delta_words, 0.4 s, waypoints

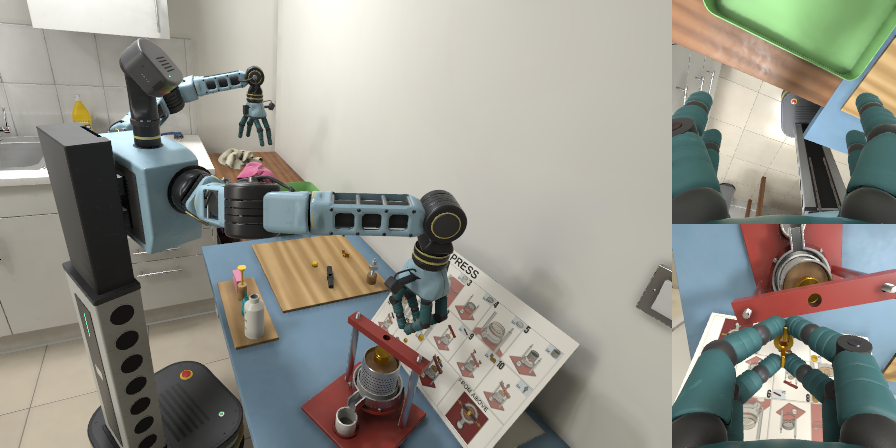R 188 458 542, 0 100 2, -59 -2 81, 0, tips 19 -6 131, 19 8 131, -19 6 130, -19 -9 130. L -273 376 1425, 0 100 0, 75 0 -66, 112, tips 19 66 131, 19 -66 131, -19 -66 131, -19 66 131. Base. Camera 1508, 4 45 89, 100 -10 0

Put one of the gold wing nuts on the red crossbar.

R right 15 down 16 near 39 tipnear 1t500512494i500480490m500483490r500516492 L right 0 tipaway 0 B500500500
